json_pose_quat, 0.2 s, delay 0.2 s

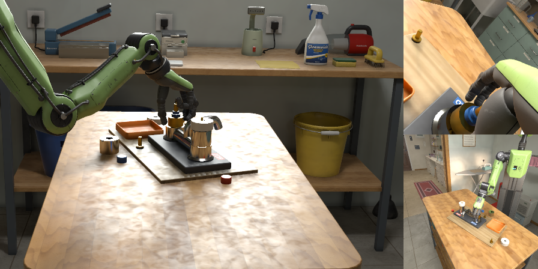R 599 -217 85, 0 -7 -100, 100 -9 1, 54, tips 15 12 124, 24 81 125, 6 81 125, -10 40 66. Base. Camera -503 -1512 547, 65 70 -28, 74 -67 4
{"arm": {"position": [0.599, -0.217, 0.085], "rotation": [0.027, 0.738, 0.674, -0.025], "gripper": 0.054, "thumb": [0.015, 0.012, 0.124], "index": [0.024, 0.081, 0.125], "middle": [0.006, 0.081, 0.125], "ring": [-0.010, 0.040, 0.066]}, "base": [0.000, 0.000, 0.000]}

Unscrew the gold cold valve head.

{"arm": {"position": [0.628, -0.200, 0.085], "rotation": [0.001, 0.756, 0.655, 0.001], "thumb": [0.016, 0.011, 0.124], "index": [0.024, 0.080, 0.125]}}
